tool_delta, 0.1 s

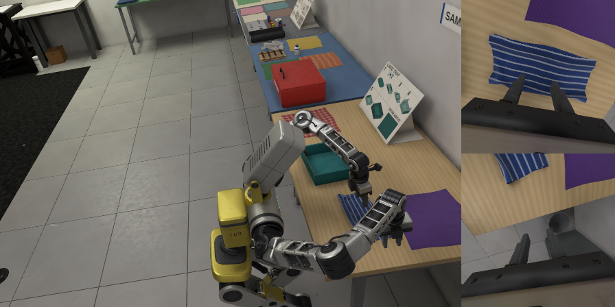R 397 1063 812, 9 100 1, 100 -9 3, 34. L 377 1121 1086, 12 99 2, 14 0 -99, 50. Base. Camera 2006, -9 59 80, 99 15 0

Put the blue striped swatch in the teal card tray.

R500500500500500500501 L500506524500496499503 B500500500
